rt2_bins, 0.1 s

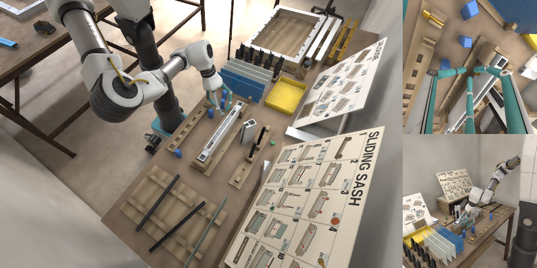R 435 -50 869, 35 -2 -94, 94 -6 35, 21, tips 0 -17 200, 15 9 199, -15 8 199. Base. Camera 668 -545 1590, -31 40 -86, 86 51 -7

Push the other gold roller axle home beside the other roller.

0 128 128 131 128 128 128 223 128 128 128 128 128 128 128 128 128 128 128 128
